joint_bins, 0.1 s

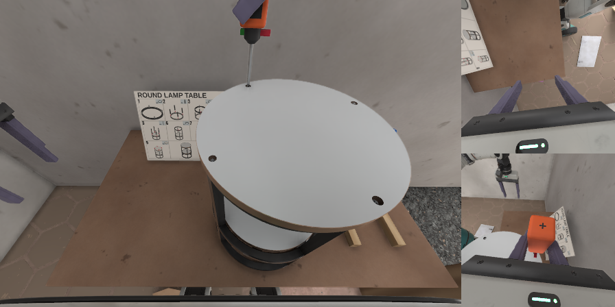R joints 120 33 -87 76 134 -76 -30, 506 -23 1181, 10 69 -72, 99 -15 -1, 41. L joints 85 86 -68 116 97 -106 -62, 348 420 931, 0 0 -100, -100 4 0, 90. Torso joints 279. Base. Head 0 50. Camera 147 0 1243, 64 0 -77, 0 -100 0

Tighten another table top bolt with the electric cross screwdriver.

127 129 128 130 127 130 128 63 128 128 128 128 128 128 128 179 128 128 128 128 128 128
